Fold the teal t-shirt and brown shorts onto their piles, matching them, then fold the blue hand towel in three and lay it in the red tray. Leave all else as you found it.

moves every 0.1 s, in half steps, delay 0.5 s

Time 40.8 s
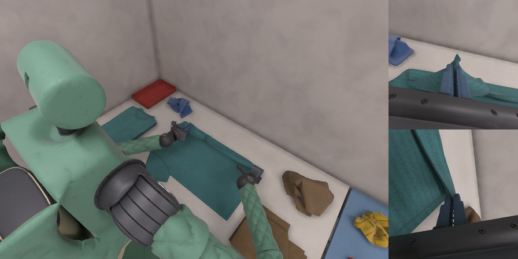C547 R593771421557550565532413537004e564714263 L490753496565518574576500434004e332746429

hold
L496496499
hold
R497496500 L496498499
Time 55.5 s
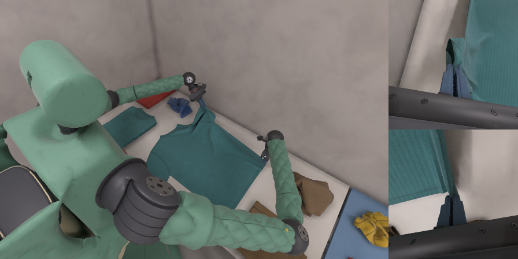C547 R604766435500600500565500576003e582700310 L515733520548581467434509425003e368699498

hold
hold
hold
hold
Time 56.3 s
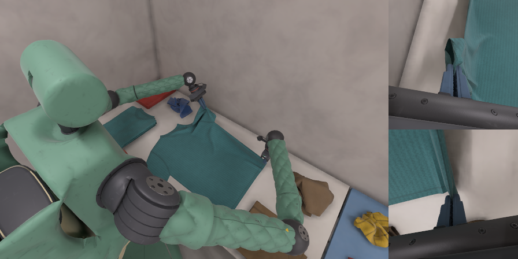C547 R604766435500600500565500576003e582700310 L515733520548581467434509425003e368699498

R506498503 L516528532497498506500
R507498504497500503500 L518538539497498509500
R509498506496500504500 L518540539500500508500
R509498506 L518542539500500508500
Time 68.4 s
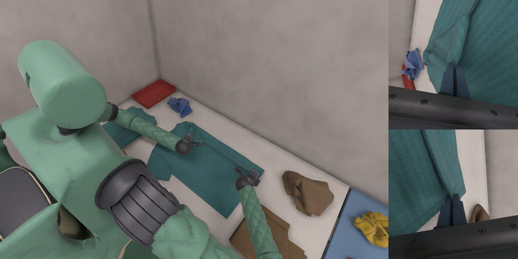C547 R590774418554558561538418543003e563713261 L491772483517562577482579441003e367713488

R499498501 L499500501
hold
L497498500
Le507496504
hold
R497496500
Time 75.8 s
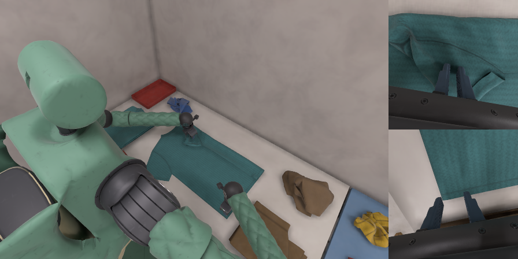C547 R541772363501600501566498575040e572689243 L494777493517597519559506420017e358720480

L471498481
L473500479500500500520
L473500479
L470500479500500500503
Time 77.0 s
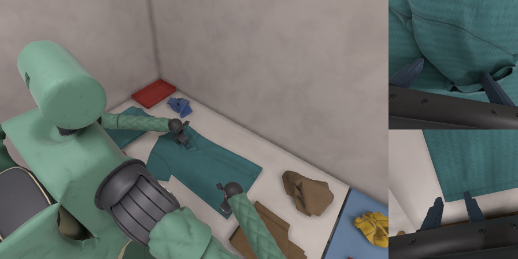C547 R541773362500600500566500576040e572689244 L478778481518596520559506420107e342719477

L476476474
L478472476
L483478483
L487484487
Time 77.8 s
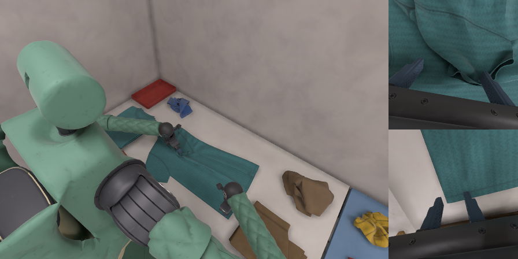C547 R541773362500600500566500576040e572689244 L466774470517596520559506420107e331717474

hold
L507492507497498503500
L517486517493496504500
L530480526489494506500e548502519
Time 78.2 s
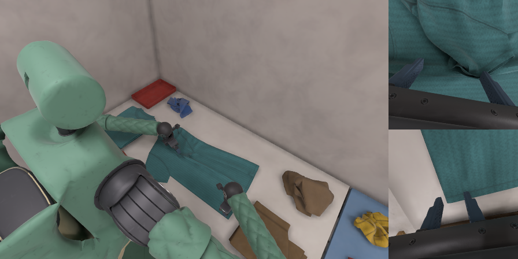C547 R541773362500600500566500576040e572689244 L465772468517596520559506420107e330716474

L537482533487494510500
L542488537487494510500
L542496537489496509500
L542498537490496507500
L543502539492496506500
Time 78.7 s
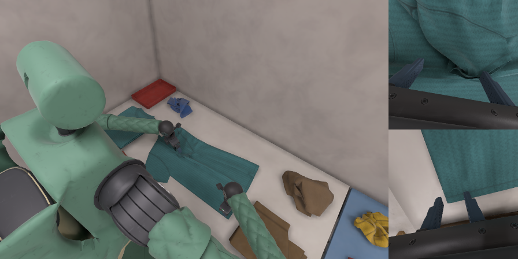C547 R541773362500600500566500576040e572689244 L467771470515597518560505420107e333717475

L542508537492498506500
L539514538493498507500
L529528531494498506500
L519540521494498503500
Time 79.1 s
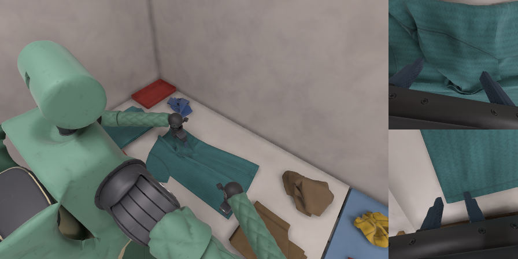C547 R541773362500600500566500576040e572689244 L476769478508599509563502423107e345718479

L509538511
L503528506500500500500
L504514507
L509502511
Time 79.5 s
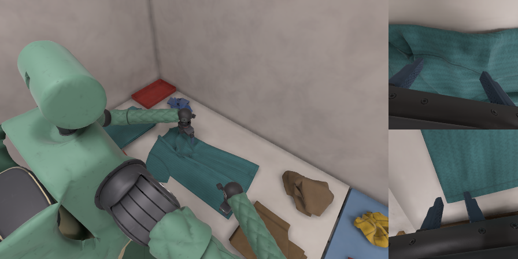C547 R541773362500600500566500576040e572689244 L486771486502600502565501424107e358719481

L514498520
L520498525
L522498527
L522498527
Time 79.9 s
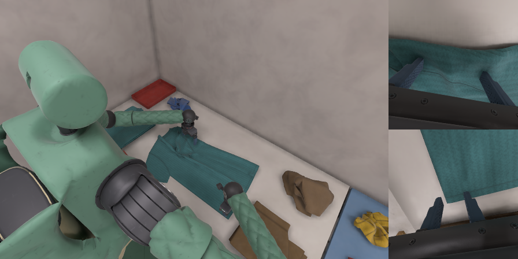C547 R541773362500600500566500576040e572689244 L489779489500600500566500425107e362721480

L520500525
L520498525e536492509
L520498525
L520498525
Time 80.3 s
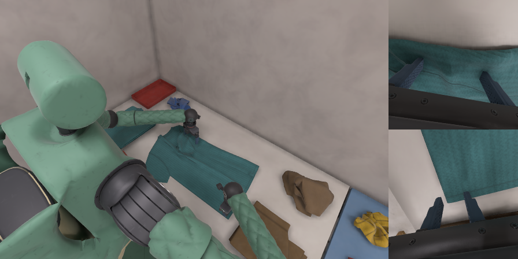C547 R541773362500600500566500576040e572689244 L492779493500600500566500424107e366721480

L516498521
L510498513
L504498507
hold
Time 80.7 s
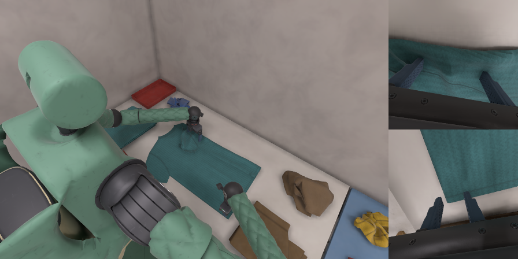C547 R541773362500600500566500576040e572689244 L498779499500600500566500424107e372720482

hold
hold
hold
L494478497500504500497
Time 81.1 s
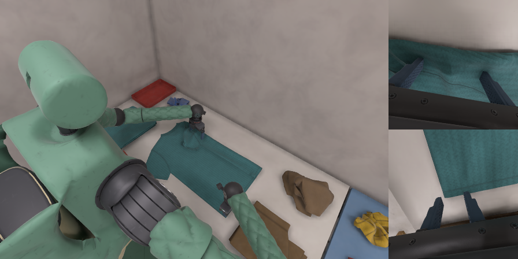C547 R541773362500600500566500576040e572689244 L502779503500600500566500424107e376719483

L490454490500510500490
L481438482501520499500
L474436472501526499492
L461446462503532500500
L450460451504534499493
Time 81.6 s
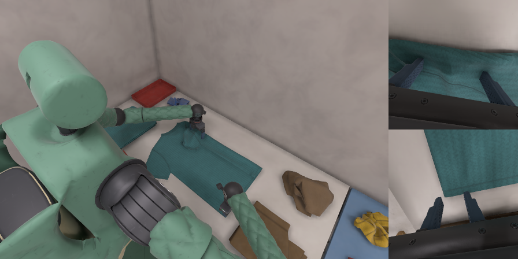C547 R541773362500600500566500576040e572689244 L502779504500600500565500424107e377719483

L440472444504534499500
L434478436504534499493
L431482433504532499500e436480505
L430486432503532497493
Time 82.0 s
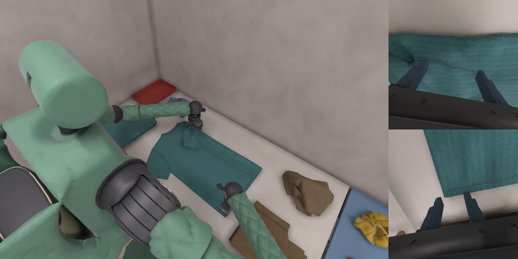C547 R541773362500600500566500576040e572689244 L498768500501600501555500416089e372715486

L432490435503532497500
L431496433503534500495
L431498433501534501500
L432502432500534503494
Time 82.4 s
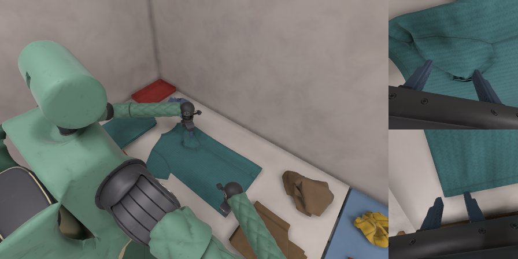C547 R541773362500600500566500576040e572689244 L486761488503600504531503405075e359712488

L432504432499534504500
L431506430499534504494
L430508432497534503500
L428510430497534503495
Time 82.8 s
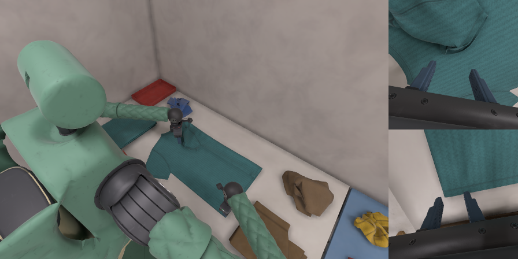C547 R541773362500600500566500576040e572689244 L471759473506600507507506400063e343707488

L432510432500534503500
L434512430500534503494
L435516432499534504500
L438520432499534504500e476490493
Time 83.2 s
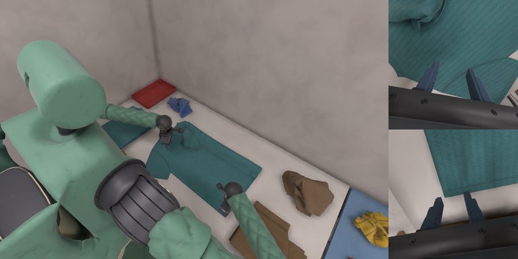C547 R541773362500600500566500576040e572689244 L457760458505600505481506402051e332703486

L441530435499528504500
L445538439496520504500
L458538451496514504500
L473530468497508503500
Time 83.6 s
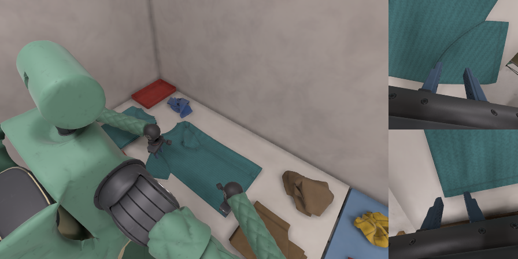C547 R541773362500600500566500576040e572689244 L442763443504600504455505411040e322699484

R497504500 L487518485
R496510501 L494512494
R494516503 L497514500
R492518503 L499518499
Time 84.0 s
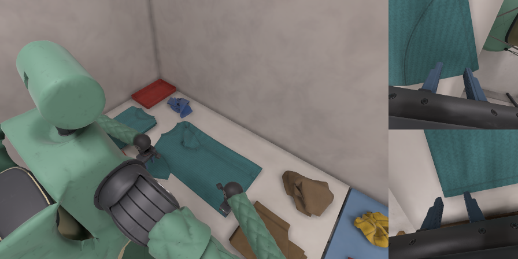C547 R541773362500600500566500576040e572689244 L429770429501600502437502422040e316698481

R490520504 L499518499
R492520503 L497518500
R493516502 L497516500
R496510501 L499510499
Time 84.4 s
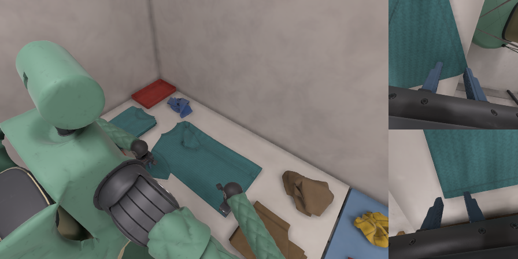C547 R540774363500600500566500576040e572690244 L426775425500600500435500424040e314700479

hold
hold
hold
R499500501500500500493 L501504501500502500492
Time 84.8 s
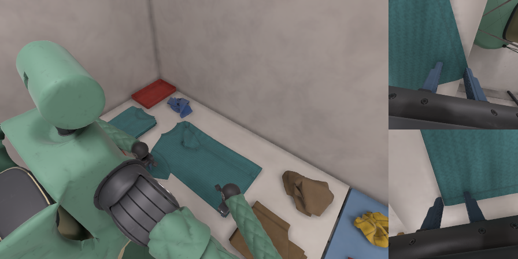C547 R539779364500600500566500576040e570693245 L425779425500600500435500424040e314701478

R501500504500500500490 L503504503500502500490
R503500506500500500490 L503504506500500500490
R504500504500500500490 L504504507500498500490
R503500503500500500490 L504504507500500500490
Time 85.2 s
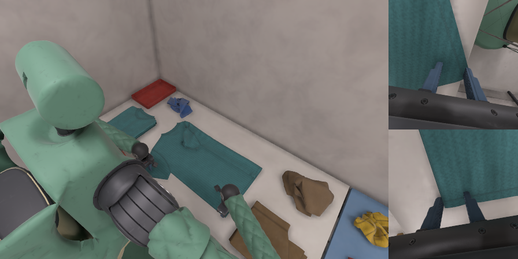C547 R539780364500600500566500575039e570694246 L425780425500600500435500424040e314701478

R501500504500500500490 L503504506501500499490
R503500506500500500493 L501504504501500499492
R503500506500500500492 L502504507500500500490
R504500507500500500494 L504504510500500500490
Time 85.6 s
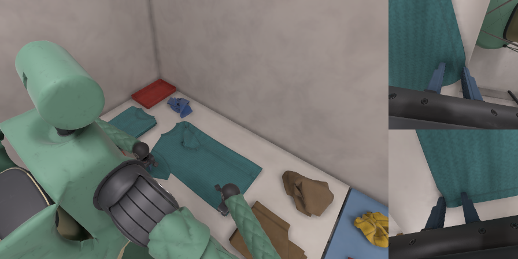C547 R539780365500600500566499575029e570695246 L426780425500600500434500425030e315701478

R506502508 L506504511
hold
R501500501
hold
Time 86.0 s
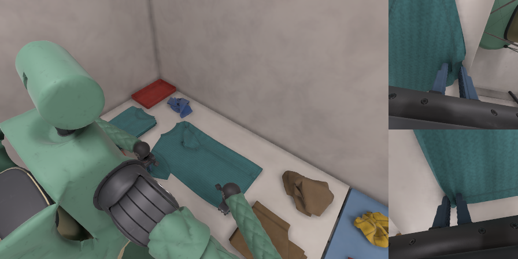C547 R540780366501600500566499576007e570695247 L427780426500600500434500425021e315701479

L499504501500498500494
L499504501500498500494
L497504500503500500494
L497504500
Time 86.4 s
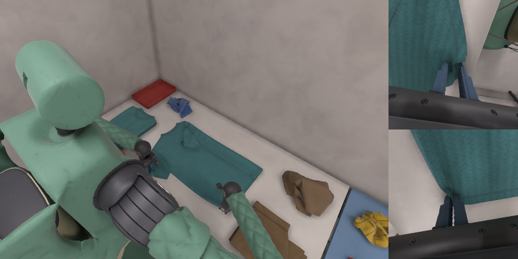C547 R541780367500600500566500576005e570696248 L428780428500600499434500425019e316701479

L497504500500500500500
hold
hold
hold
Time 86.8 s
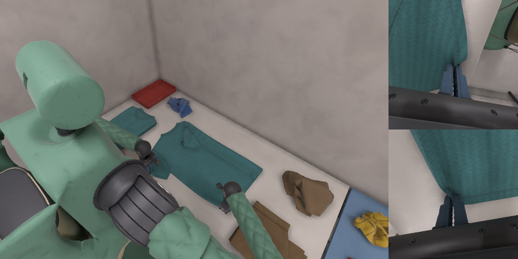C547 R541780367500600500566499576005e570696248 L429780428500600500435500424004e316701479

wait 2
R500494500499500501500 L499484501499500501500
R500484500496500504500 L501462504496500504500
R501476501493500504500 L507440510494500506500
R504470504492500506500 L512426514493500507500
R506470508492500509500 L516424521489500509500
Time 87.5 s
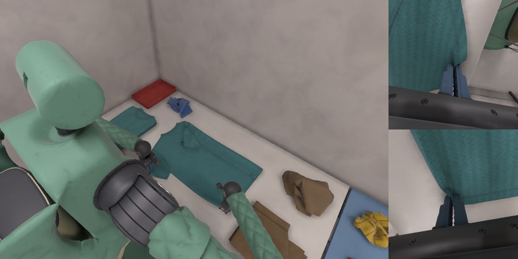C547 R541780367500600500566499576005e570696248 L429780428500600500434500425004e316701479

R507472510490500510500 L522426527487500510500
R509474511487500510500 L530432535487500510500
R510476515487500510500 L535440539487500510500
R513480518487500510500 L536446543486500512500
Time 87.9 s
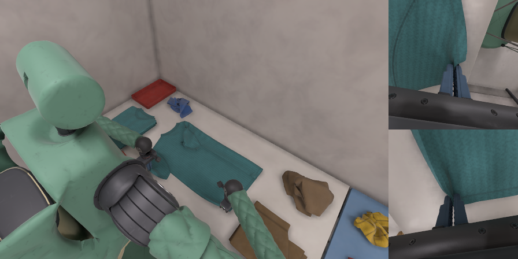C547 R542778367498600497566503575005e571695249 L430773429498600497434497425004e317699482

R514480517487500510500 L538450547489500512500e550488532
R516482518489500509500 L542456552489500512500
R514484520489500509500 L545462554487500510500
R514486520489500509500 L546468553487500510500
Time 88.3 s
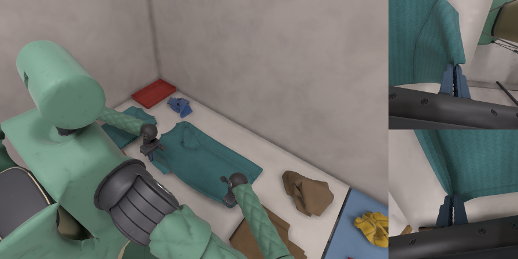C547 R544772370491599490565514575005e574695254 L435757435491599489435486425004e323695487

R517486520489500509500 L546472556487500510500
R517488522490500510500 L548480557487500510500e563492522
R517492522490500510500 L549490559490500510500e566476530
R517496522489500509500 L551496560490500510500e568470533
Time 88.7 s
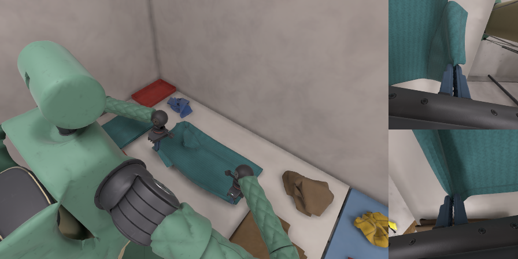C547 R547768374484597481563525573005e575697261 L444746446482596480437473427004e333693494

R516496521487500510500 L549500559489500509500e570468531
R517496520487500510500e515498553 L549504559487500510500e571472527
R519498521489500509500e524482556 L548510557487500510500e577472524
R517502520489500509500e524480556 L545520554487500510500e575476520
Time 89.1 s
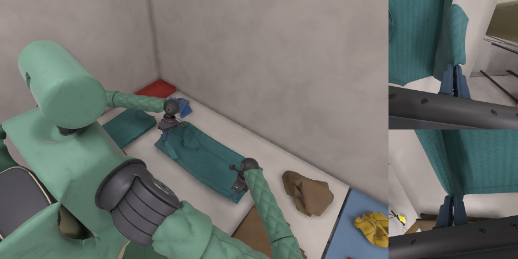C547 R551766379476593473561536570005e577700269 L454741458475592470439461431004e344692498

R514504520489500509500e522482558 L543528553490500510500e579478516
R513506518489500509500e519484558 L539536549490500510500e579494507
R514510517487500510500e517486561 L538542547487500510500e583498503
R512514514489500512500e514488561 L533552540486500512500e588500499
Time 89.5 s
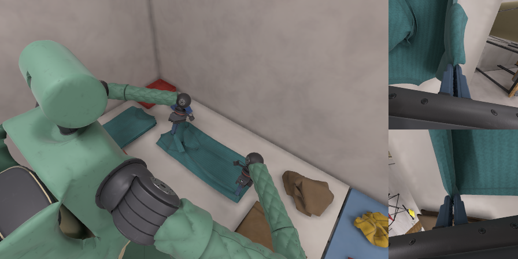C547 R555765384469588465558547567005e578701278 L466741472467587462443450435004e358684505

R510514513489500512500e511488558 L529558533487500510500e582514490
R507518510492500506500e507492551 L520566525493500507500e570530482
R504520507494500503500e503498540 L513572518497500503500e559536476
R500514503e503498531 L507558510500500500500e546530481
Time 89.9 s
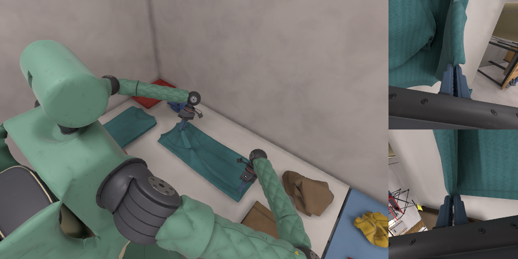C547 R559767388463582457554557562005e584696288 L476748484460580455448440440003e373680508

R497508500e503496525 L501540504500500500500
R499502499e502498521 L497520500
hold
hold
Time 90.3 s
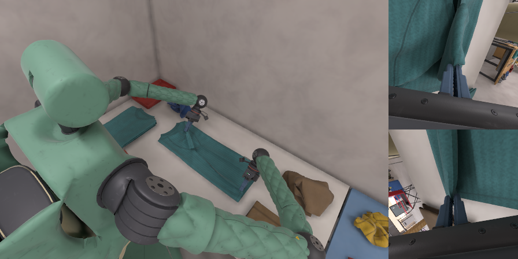C547 R562771391457575450549566557005e586692297 L483761492454571447453430446003e388682507

R497498500 L499498499
hold
hold
hold
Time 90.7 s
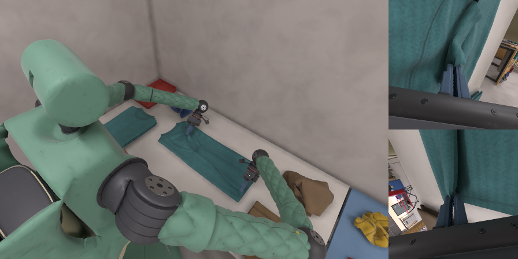C547 R563774392457575449549567556005e587691299 L484771493454571446454429447003e392686504

hold
L499496499
hold
hold
hold
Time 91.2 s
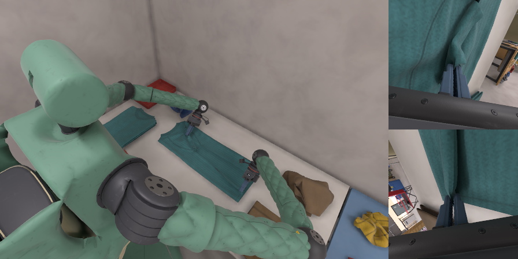C547 R563774392457575450549567556005e587691299 L485771493454571447454430446003e392686504

R497498500500500500510 L496498499500500500511
hold
hold
R499496499
R499496499500500500515 L499498499500500500515
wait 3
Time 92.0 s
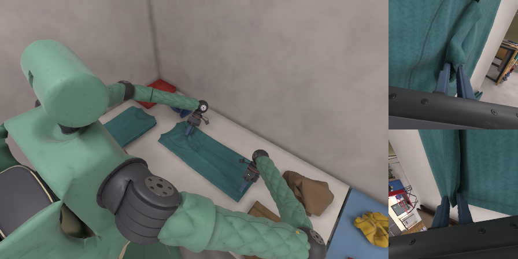C547 R563774392457575450549567556015e587691299 L484771493454571447454430446014e392686504

hold
hold
R503494506 L504494507
R513490518 L516490521
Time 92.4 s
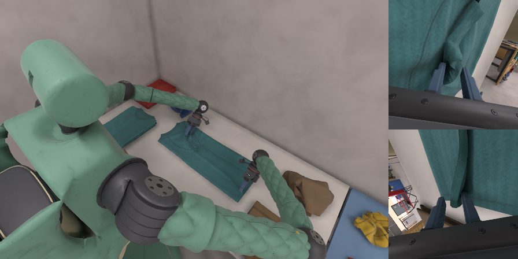C547 R563774392456575450549567556030e587691299 L485771493454571447454429446029e392686504

R525482532 L525484532
R535476545500502497500 L532478539501498499500
R539472549503508491500 L530474532508494497500
R536472543505516483500 L520474517517490497500
R527474535508520477500 L513474501521486495500
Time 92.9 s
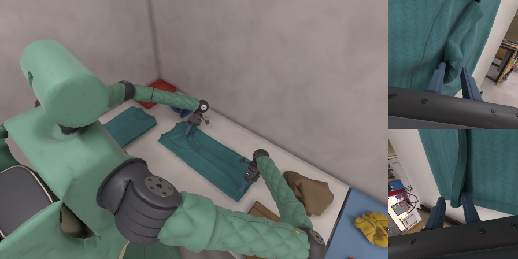C547 R564774393456575450549567556030e587691300 L486771494454571447454429446029e393686504

R527472535509520476500 L511472494521484495500
R526474534509520476500 L517472491521484495500
R525476529507522476500e506486517 L521476490523482497500e509484506
R522476527507522476500 L525474488524482495500
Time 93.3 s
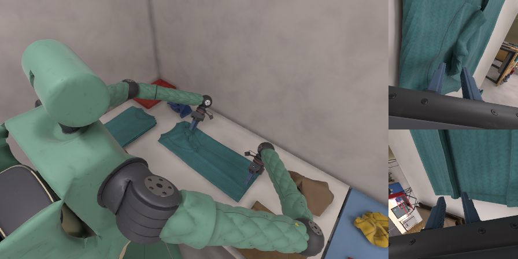C547 R572769402457577452554564555030e588689306 L492767501456573448455432442029e398684504

R517476520508522477500 L527474484521484495500
R510478513507518479500 L524476481518486495500
R504482507505514483500 L518480484514490497500
R500488503504508490500 L510486490508494497500
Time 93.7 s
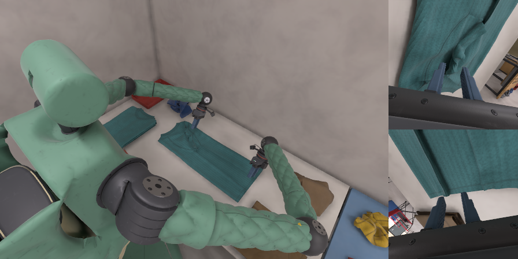C547 R578764410466587464573549548030e590686306 L496761500464583456461444427029e395680506

hold
R497496500
L497498500500500500500
L499498499
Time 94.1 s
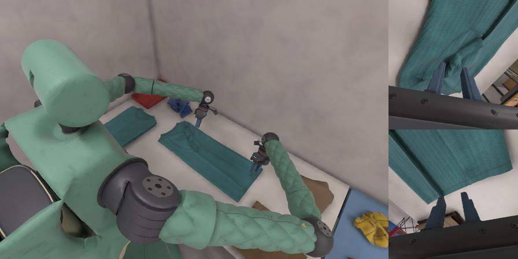C547 R582760414476593472586534538030e591683305 L502756497471590466469458415029e394677508

R499496501501504499500 L500496489503496500500
R501496504503510494500 L501492470507492496500
R506498508506514491503 L506488448513486493503
R512498514510520487500 L510486429517478491500
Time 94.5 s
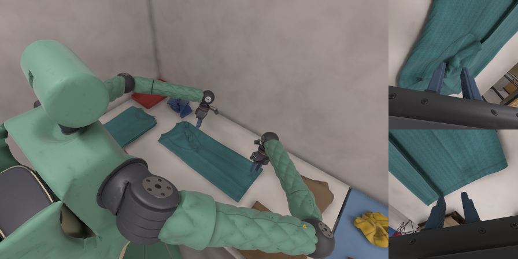C547 R582759414478594474588531537030e592682304 L503756496473591468470460413029e394676508

R514498517510524484500 L514486419521474490500e503506497
R514500517510526484500 L516488418521474490500e510508496
R513500515508526486500 L518490418520474488500e518514493
R513500515510524487500 L521494420520474488500
